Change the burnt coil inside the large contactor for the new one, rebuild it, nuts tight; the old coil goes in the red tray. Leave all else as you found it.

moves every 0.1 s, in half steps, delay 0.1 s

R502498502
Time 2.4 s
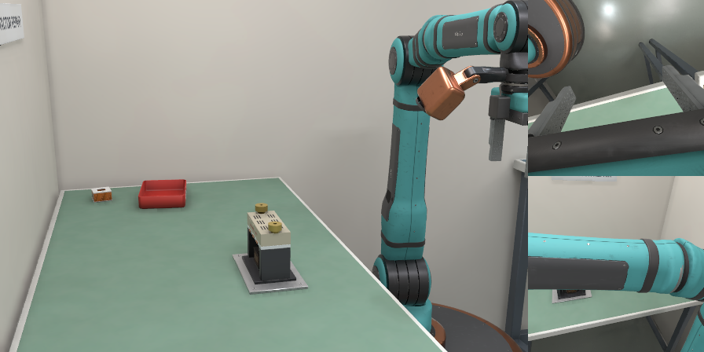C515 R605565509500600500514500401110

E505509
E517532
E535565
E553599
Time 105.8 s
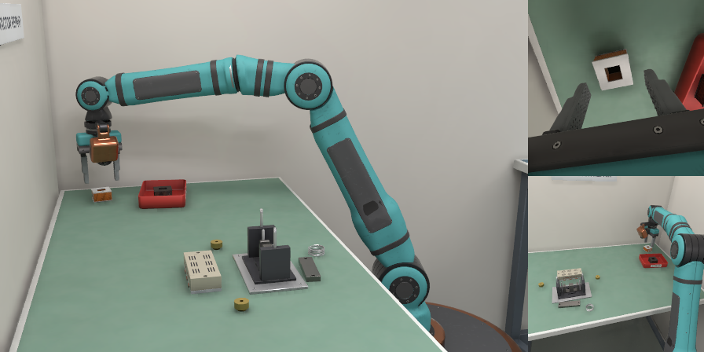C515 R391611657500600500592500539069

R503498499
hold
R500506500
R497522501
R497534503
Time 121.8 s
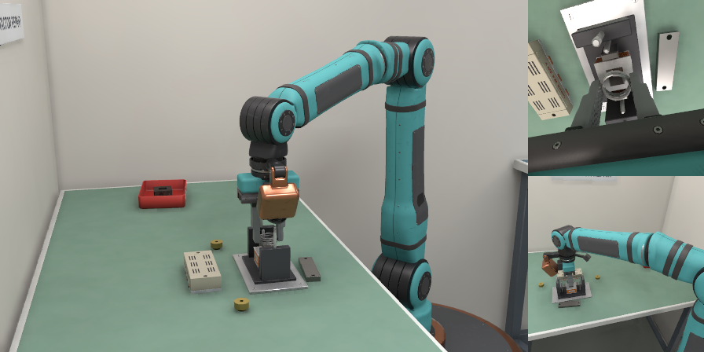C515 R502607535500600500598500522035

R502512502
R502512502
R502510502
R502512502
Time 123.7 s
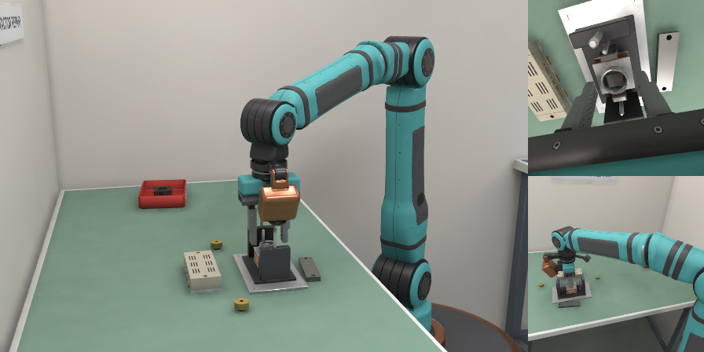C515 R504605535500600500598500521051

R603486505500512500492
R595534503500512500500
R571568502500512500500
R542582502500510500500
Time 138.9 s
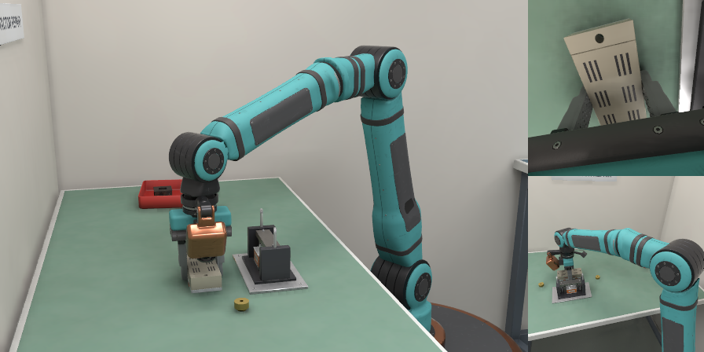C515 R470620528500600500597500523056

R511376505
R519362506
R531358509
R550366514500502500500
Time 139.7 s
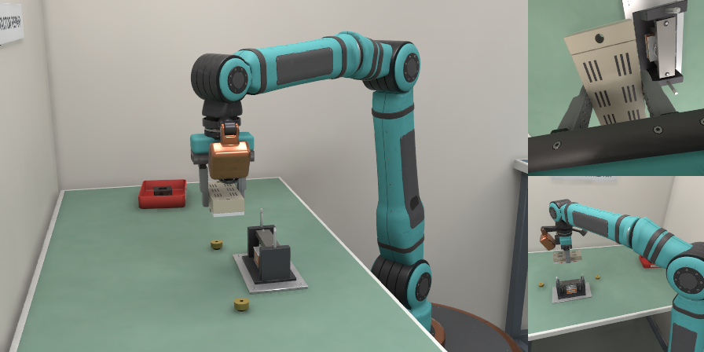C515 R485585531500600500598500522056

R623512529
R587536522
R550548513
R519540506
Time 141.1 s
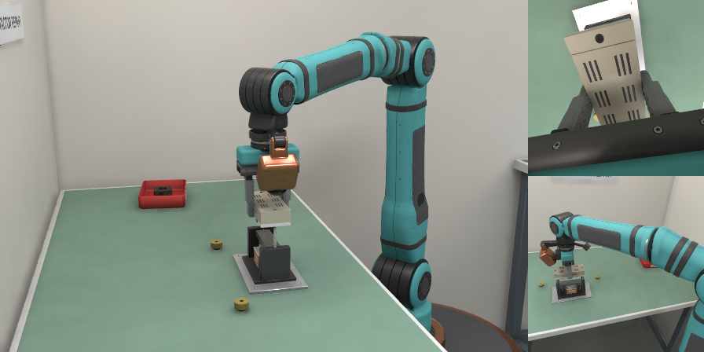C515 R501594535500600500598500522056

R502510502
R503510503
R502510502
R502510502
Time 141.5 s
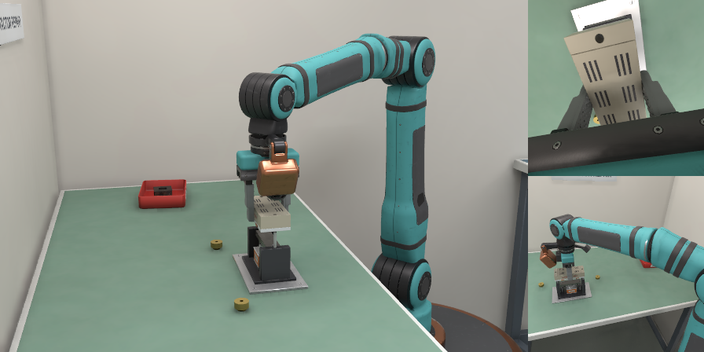C515 R502596535500600500598500522056

R502510502
R502510502
R502510502
R502510502
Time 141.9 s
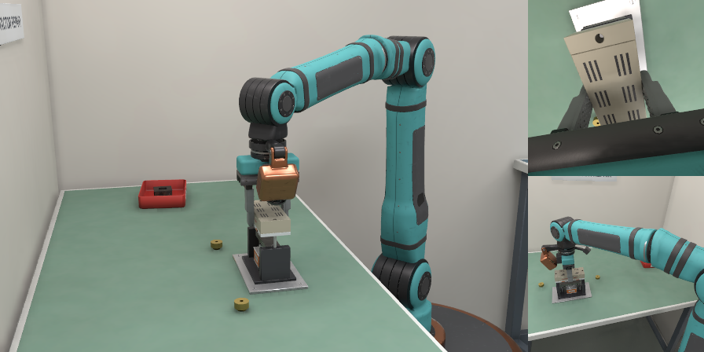C515 R502599535500600500598500522056

R502510502
R502510500
R502510500
R502512500
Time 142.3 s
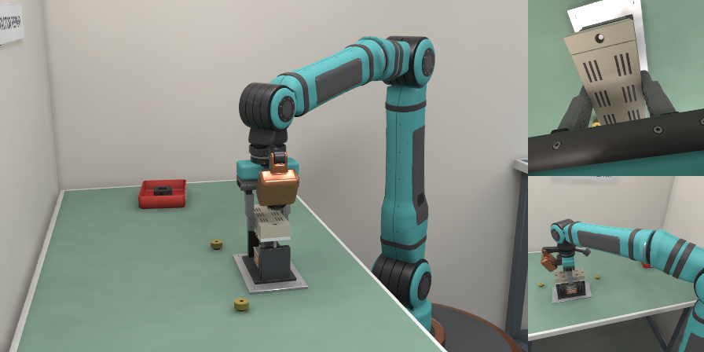C515 R502601535500600500598500522056

R502512502
R502512502
R502510502
R502508502
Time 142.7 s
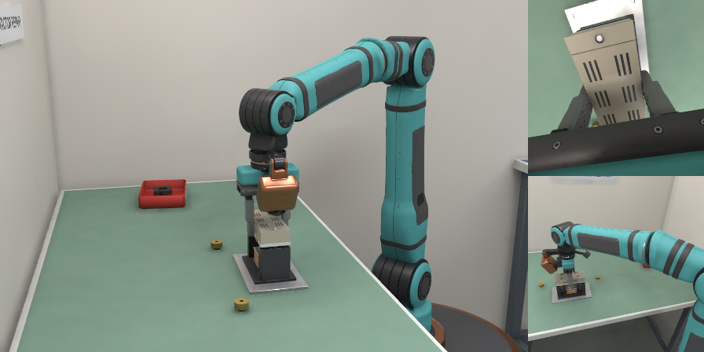C515 R501604535500600500598500522056

hold
hold
hold
R502500502500500500515
hold
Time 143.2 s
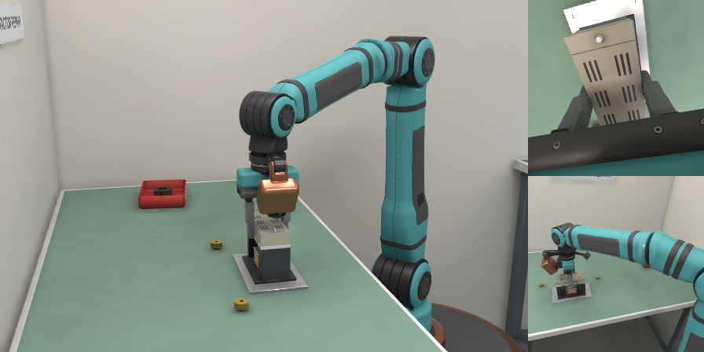C515 R502604535500600500598500522056

hold
hold
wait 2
R502476502
R502452500
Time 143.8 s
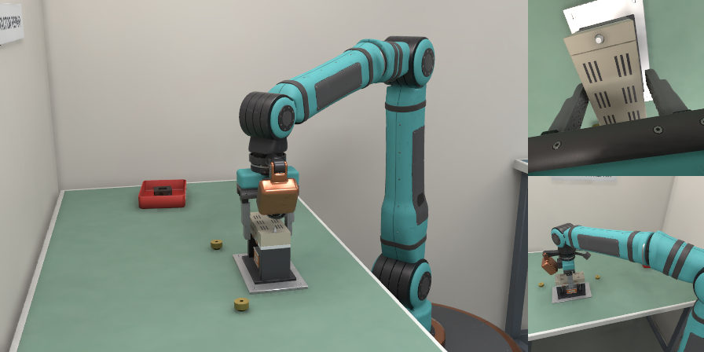C515 R501604535500600500598500522071

R501428496
R497418485
R488430454
R477450421
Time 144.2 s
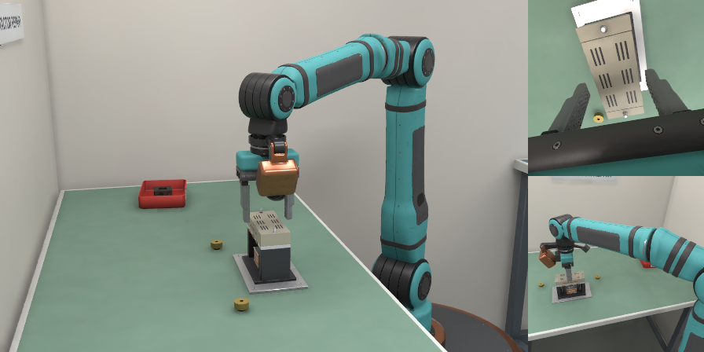C515 R501593532500600500598500522071

R469472393
R465488380500500500475
R466500378
R467514380
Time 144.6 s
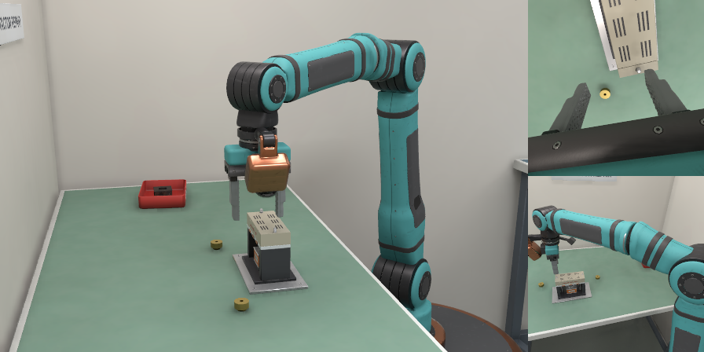C515 R495590512500600501598500522046

R469540393
R474566406
R482592433
R489604457
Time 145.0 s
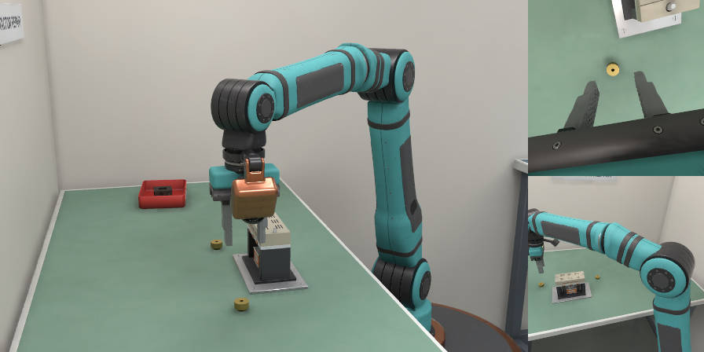C515 R491599498500600501598500522046

R497598479
R500578492
R500548498
R502522502
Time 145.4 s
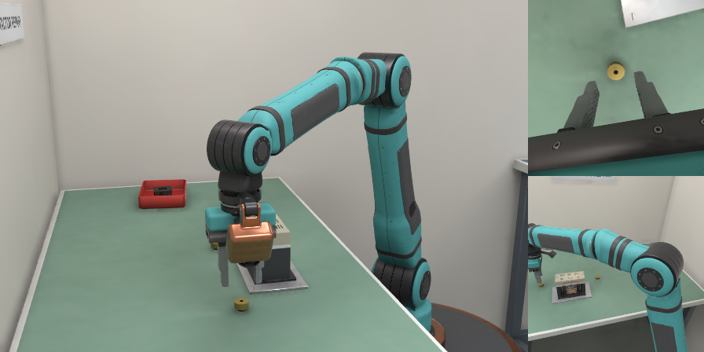C515 R490613495500600500598500522046

R502506502
hold
hold
R502516502
R502534502
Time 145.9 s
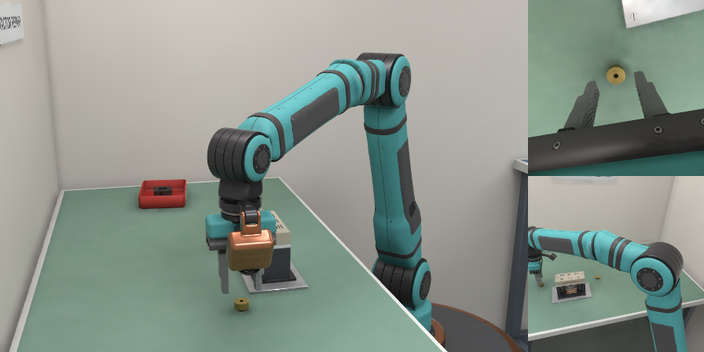C515 R490614495500600500598500522046

R502544502
R502542502
R502526502
R502512502
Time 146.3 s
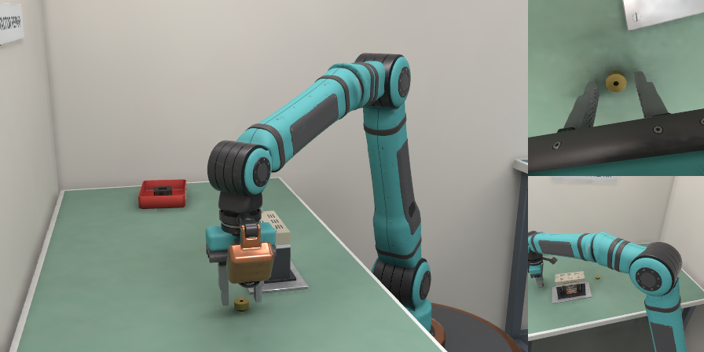C515 R490621495500600500598500522046

hold
hold
R502498502498500500460
R502498502498500500460
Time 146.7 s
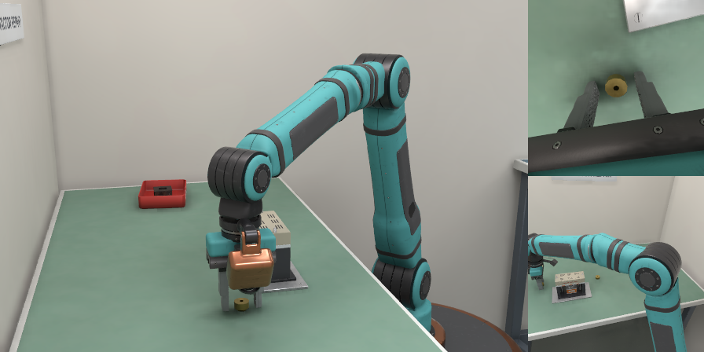C515 R490622495500600500598500522046

R502496502500500500460
R502496502500500502475
hold
hold
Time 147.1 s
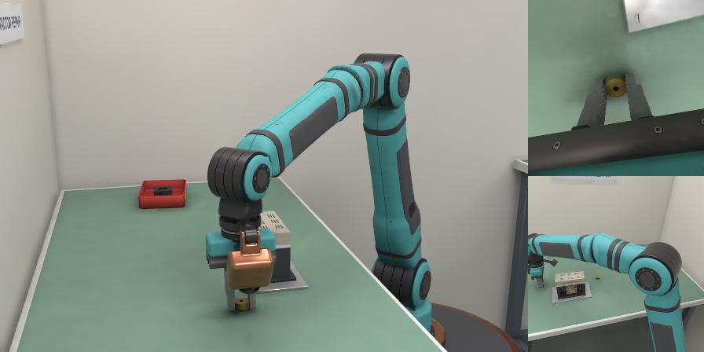C515 R490622495500600500598500522025

hold
R502472500500490500500
R502444502500474500500
R503408505500436500500
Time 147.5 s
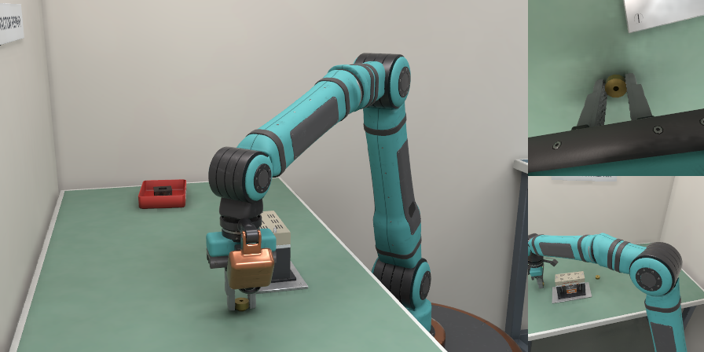C515 R490621495500600500597500524025

R506384510500398500500
R510372514500372500500
R514368521500360500500
R519374534502356501500
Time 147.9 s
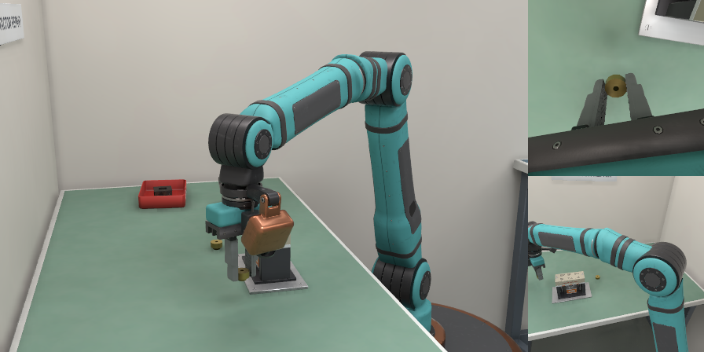C515 R491603497500600499571501571025

R527382548501356502500
R541408569501356502500
R552438589500356500500
R560474601502362500500
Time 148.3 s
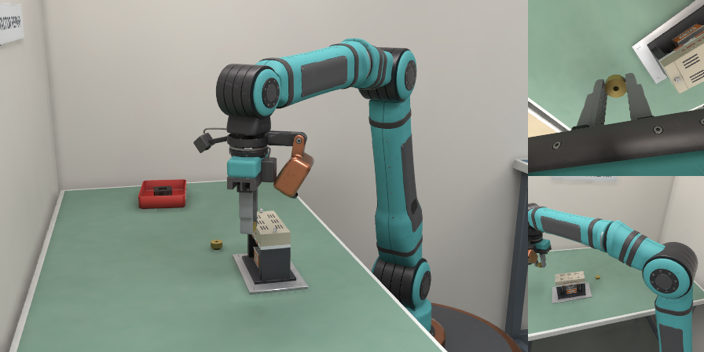C515 R495586504500600499499501600025

R561502605502372500500
R549530584502406501500
R532548552502444501500
R514546525
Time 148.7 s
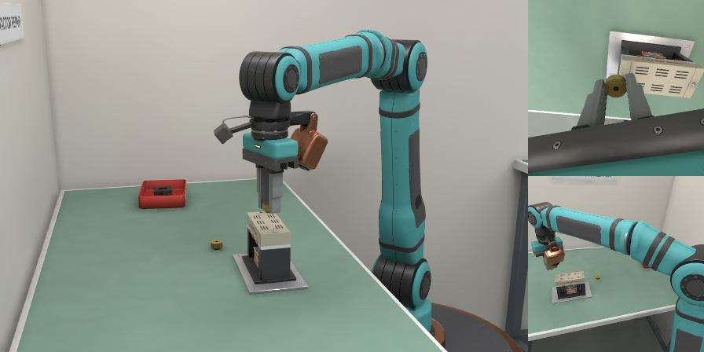C515 R504587519500600499439500579025

hold
hold
R503500503
hold
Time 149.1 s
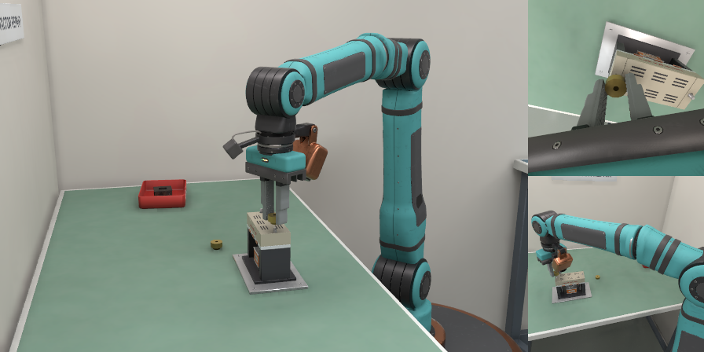C515 R505592521500600500434500575025

hold
hold
R500502503
R502506504
R502510504
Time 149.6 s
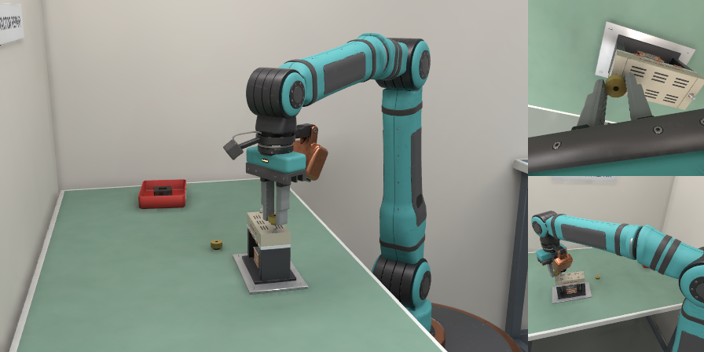C515 R505593521500600500434500575025

R503512503
R502512501
R502510501
R502506501
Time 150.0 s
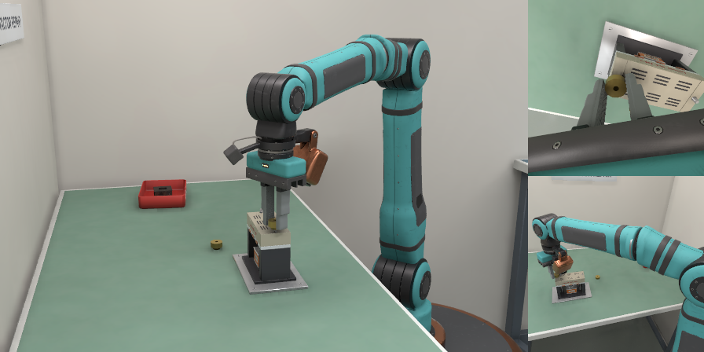C515 R505595521500600500434500575025

hold
hold
R502500501498546499500
R502502501498592499500
R502502501498630499500
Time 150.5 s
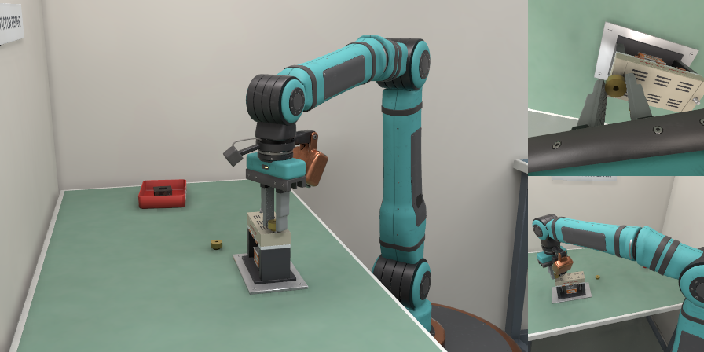C515 R505595521500600500442500582025

R502502501498646499500
R501502503498650499500
R502502502498652500500
R502502502498652500500
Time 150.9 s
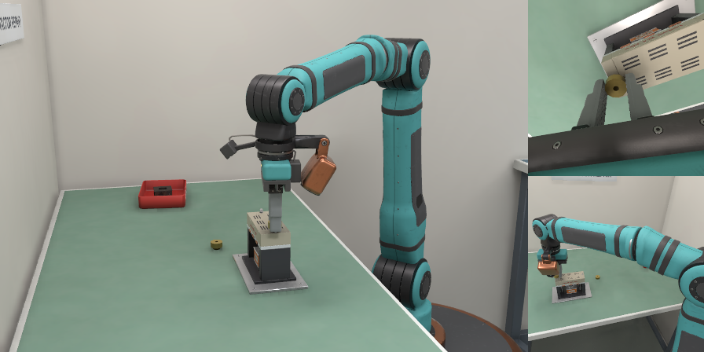C515 R505595521500600500516500599025

R502502501498652501500
R501502502498652501500
R501502502497652500500
R502502501497654500500
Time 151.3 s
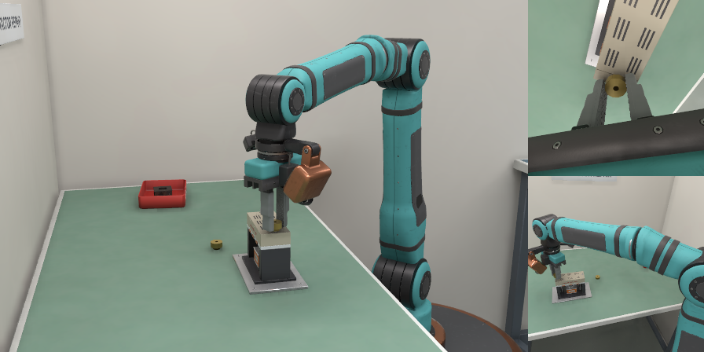C515 R505595521500600500584500555025

R502502501498654499500
R501502502500654500500
R502502502500652500500
R502502502500652500500
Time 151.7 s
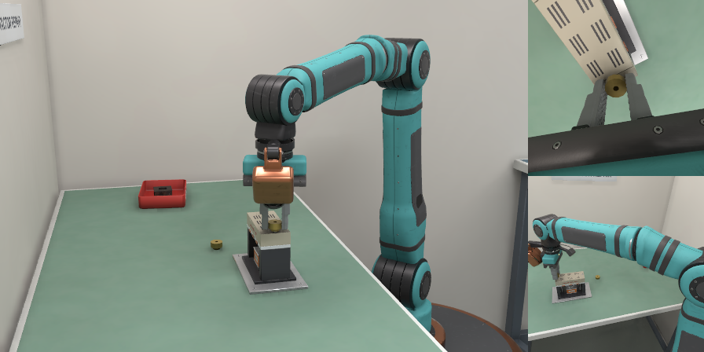C515 R505595521500600500597500474025

R503502501500652500500
R501502502500652500500
R501502501500652500500
R502502501500652500500
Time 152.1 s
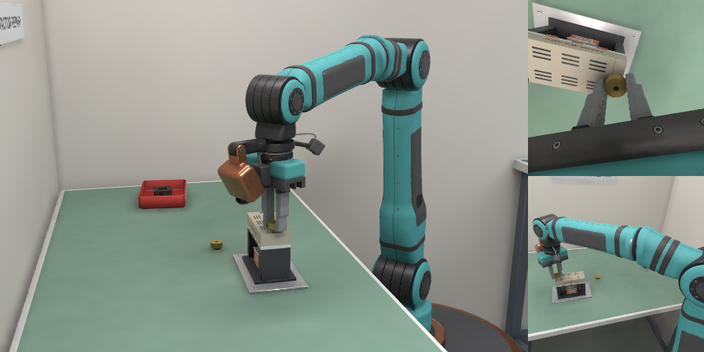C515 R505595521500600500546500411025

R501502503500652500500
R502502502498652500500
R502502502498654500500
R502502501500654500500
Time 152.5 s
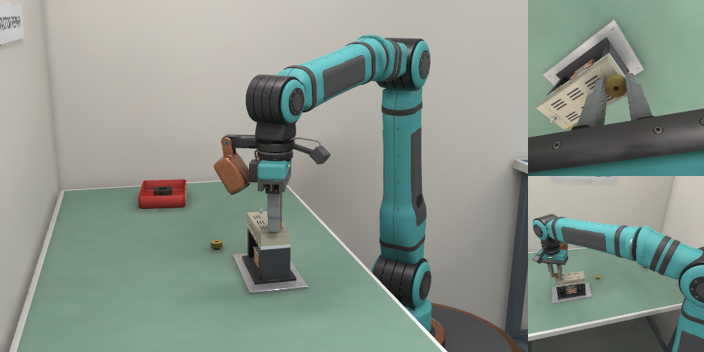C515 R505595521500600500465500406025

R501502502499654498500
R501502502499652498500
R502502501498652499500
R502500501500652500500
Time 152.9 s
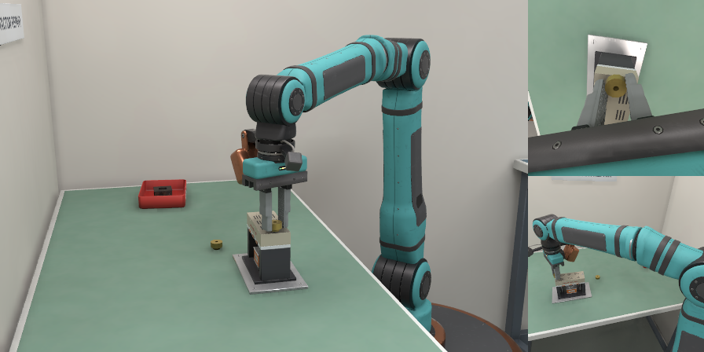C515 R505595521500600500407500463025

R501500502500644500500
R502500502500606500500
R502500502498562500500
hold
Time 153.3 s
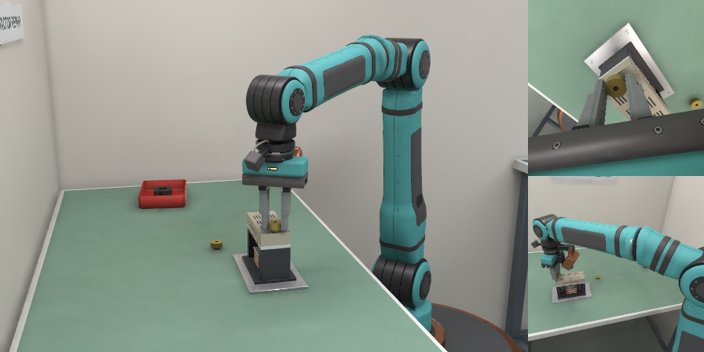C515 R505595521500600500406500533025

hold
hold
hold
hold
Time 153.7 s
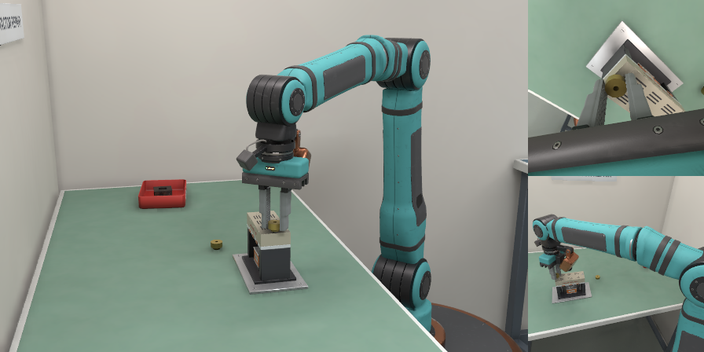C515 R505595521500600500408500539025

R501496502500500500500
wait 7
R501498502500498500510
R503498501500490500500
R503498503500450500500
R503496503500408500500
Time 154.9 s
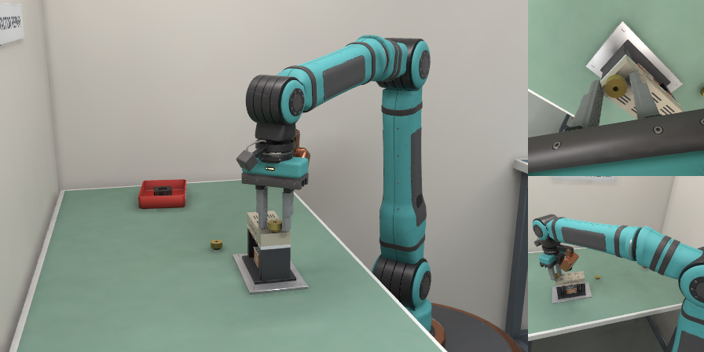C515 R505595521500600500405500533035

R501496504500374500500
R500496502500358500500
R502498502500352500500
R502498502500350502500
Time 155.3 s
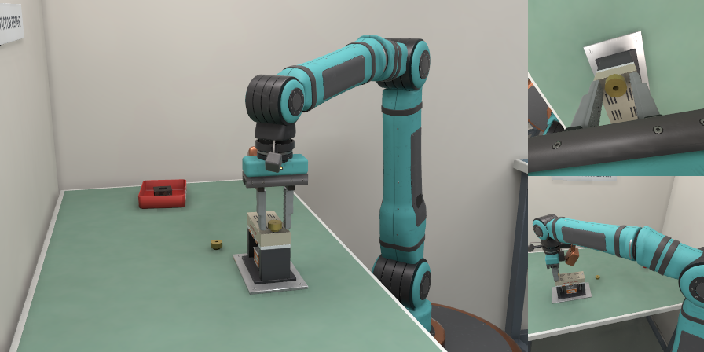C515 R505595521500600500408500462035

R503498503499350502500
R502496501499350502500
R501496501500350500500
R501496502500348500500
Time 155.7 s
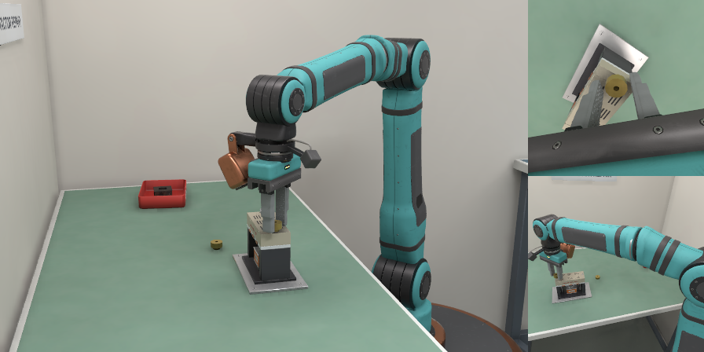C515 R505595521500600500466500406035

R501498504500348500500
R503498504498350502500
R502498502498350502500
R501496502499350502500
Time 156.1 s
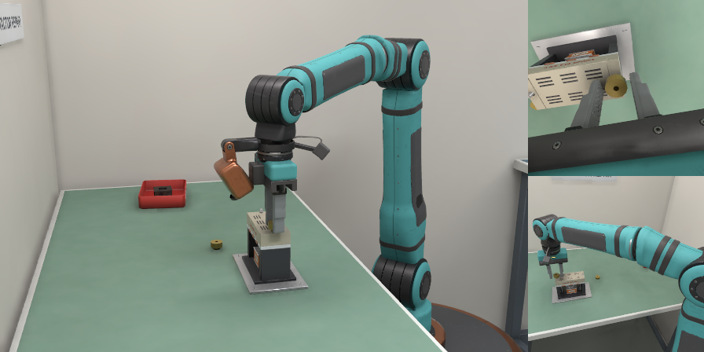C515 R505595521500600500547500411035

R502496501500350500500
R502496501500350500500
R501498502500350500500
R502498504500350500500
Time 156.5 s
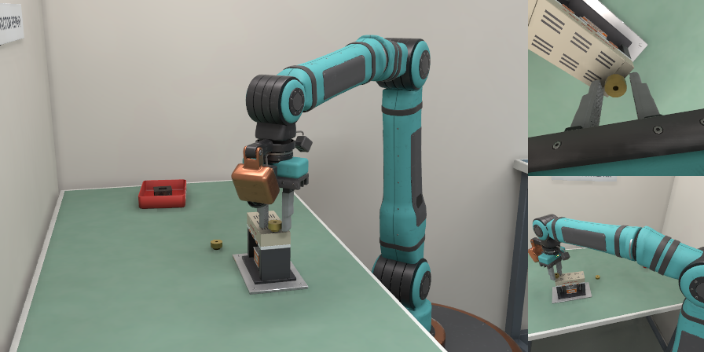C515 R505595521500600500597500475035

R501498504500350500500
R502496502500350500500
R502496502500350502500
R502496501499350502500
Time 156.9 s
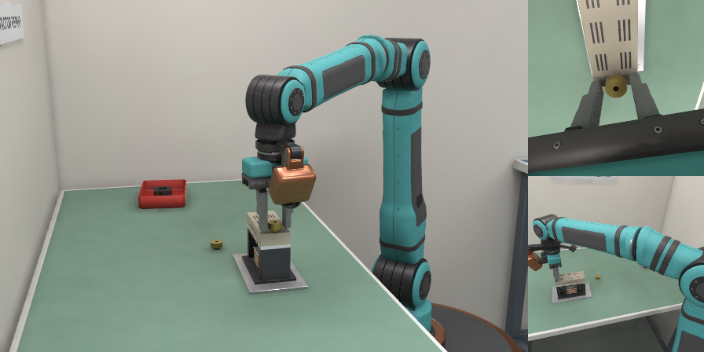C515 R505595521500600500584500554035

R502498501500348500500
R501498501500348500500
R501498502500350500500
R501496504501350502500
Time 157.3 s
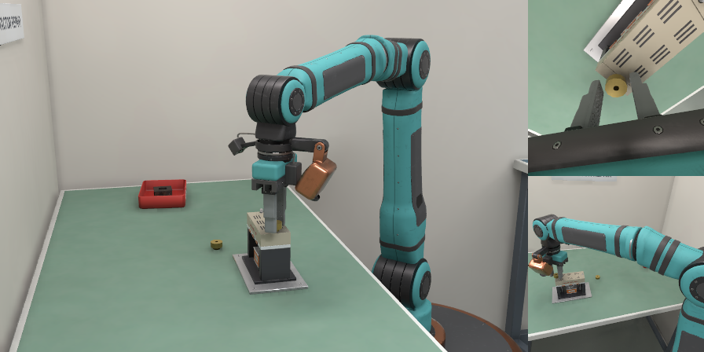C515 R505595521500600500516500599035

R503496504500350502500
R502498502500356502465
R501498502500394500500
R501498503500444500500
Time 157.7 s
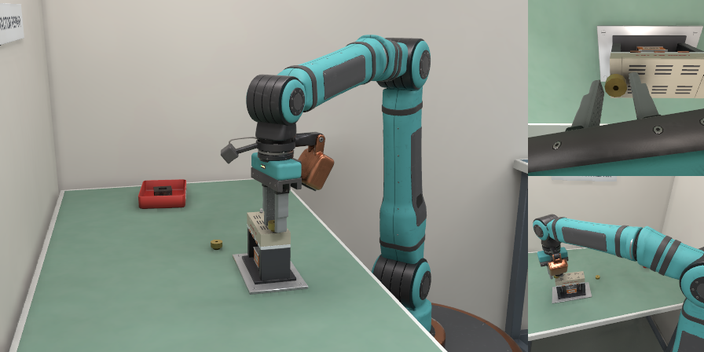C515 R505595521500600499439501579025

R502498501500520500500
R502498501500582500500
R502498501500624500500
R502498501500642500500
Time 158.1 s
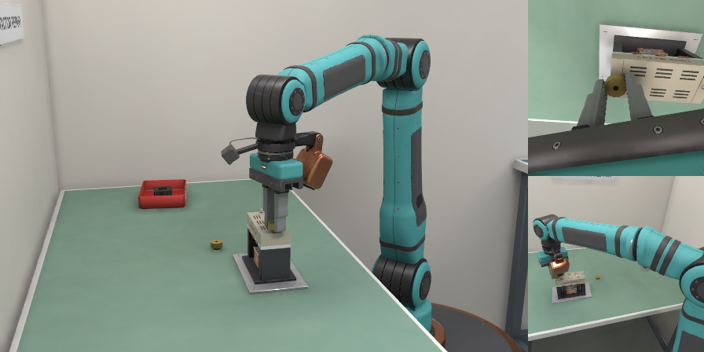C515 R505595521500600500466500594025

R501498503501648498500
R502498502500650498500
R502498502500652498500
R501498502500652500500
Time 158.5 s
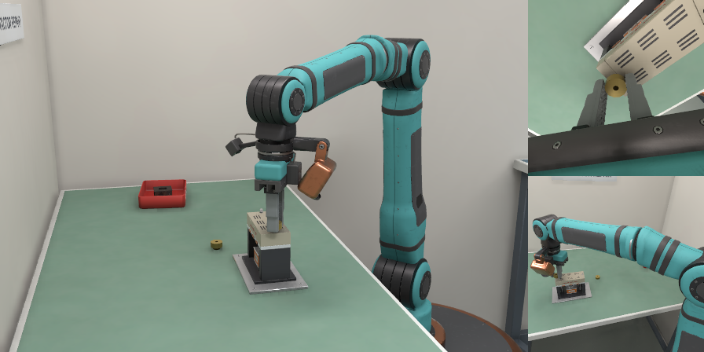C515 R505595521500600500546500589025

R501498502500652500500
R501498502499652498500
R500498503498652499500
R501498503498652499500
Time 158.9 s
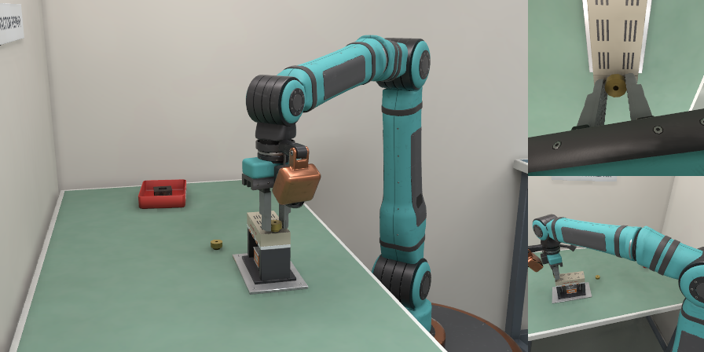C515 R505595521500600500597500525025

R501498502500652500500
R502498502500650500500
R503498504500650500500
R503498503500650500500
